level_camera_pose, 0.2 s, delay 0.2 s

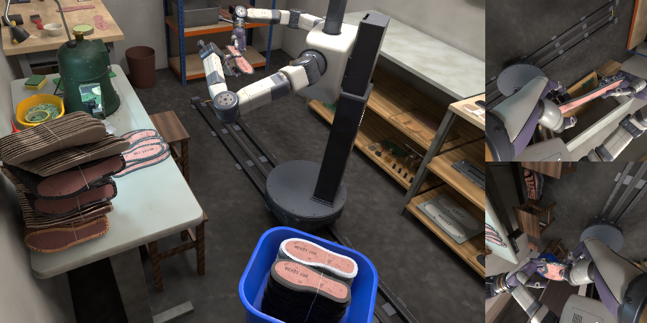R 13 784 1762, 5 0 -100, -7 100 0, 0, tips 14 38 124, 21 50 125, 4 54 125, -13 48 121, -28 49 110. L 27 787 1644, 75 1 66, 12 -98 -13, 40, tips 15 -19 124, 21 -73 125, 4 -74 125, -12 -73 121, -28 -76 109. Base. Camera 1706, 4 65 76, 100 -6 0
R503696691505500400493600500000t500500500i500500500m500500500r500500500l500500500 L507697661575501566512402487040t500500500i500500500m500500500r500500500l500500500 B500500500

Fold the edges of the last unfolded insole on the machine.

Rt503515495i500494498m500497499 Li500499500r500498500l500499500
